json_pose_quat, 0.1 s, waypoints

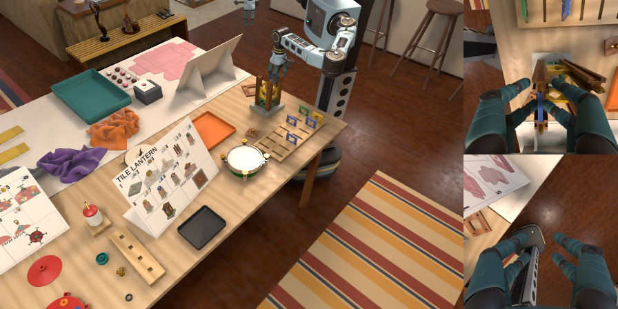R 379 -320 275, 1 0 -100, -31 -95 -1, 36, tips 19 -26 131, 19 26 131, -19 26 131, -19 -25 131. L 377 176 202, -1 0 -100, 88 47 -1, 31, tips 19 24 131, 19 -23 131, -19 -9 127, -19 9 127. Base. Camera 979 1539 1157, -17 -67 -72, -97 26 -1
{"right": {"position": [0.379, -0.320, 0.275], "rotation": [0.002, -0.988, 0.154, -0.003], "gripper": 0.036, "thumb": [0.019, -0.026, 0.131], "index": [0.019, 0.026, 0.131], "middle": [-0.019, 0.026, 0.131], "ring": [-0.019, -0.025, 0.131]}, "left": {"position": [0.377, 0.176, 0.202], "rotation": [0.002, -0.513, -0.858, 0.002], "gripper": 0.031, "thumb": [0.019, 0.024, 0.131], "index": [0.019, -0.023, 0.131], "middle": [-0.019, -0.009, 0.127], "ring": [-0.019, 0.009, 0.127]}, "base": [0.000, 0.000, 0.000]}

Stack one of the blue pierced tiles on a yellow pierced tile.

{"right": {"rotation": [0.001, -0.988, 0.155, -0.001], "thumb": [0.019, -0.026, 0.130], "index": [0.019, 0.026, 0.130], "middle": [-0.019, 0.025, 0.131], "ring": [-0.019, -0.026, 0.131]}, "left": {"position": [0.376, 0.177, 0.202], "index": [0.019, -0.024, 0.131], "middle": [-0.019, -0.010, 0.127], "ring": [-0.019, 0.010, 0.127]}, "base": [0.000, -0.001, 0.000]}
